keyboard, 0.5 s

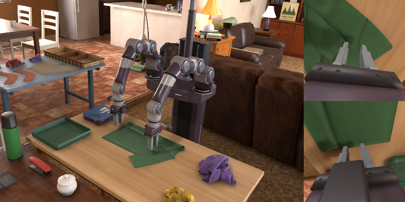R -166 847 1571, 0 100 0, -59 0 -81, 33. L 42 845 1324, 0 100 -1, -60 -1 -80, 33. Base. Camera 1711, 2 40 91, 100 -5 0

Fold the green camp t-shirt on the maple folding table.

R> d1 r1 w1 L> d1 r1 w1 B 34 0 0.0
